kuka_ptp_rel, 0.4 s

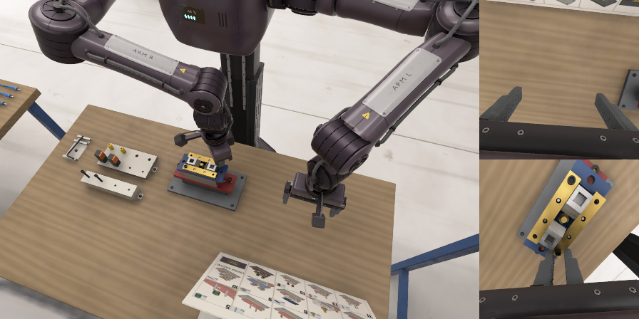R joints 94 -5 -110 95 -70 1 59, 353 88 150, 0 0 -100, -76 -64 0, 15. L joints 111 69 -129 108 -70 2 -53, 423 361 172, 0 0 -100, 1 -100 0, 110. Torso joints 870. Base. Camera 709 287 857, -46 -18 -87, -31 95 -3

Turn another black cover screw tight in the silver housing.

R: PTP_REL {A1 6.33, A2 -1.68, A3 -5.89, A4 2.74, A5 7.52, A6 4.34, A7 -41.99}
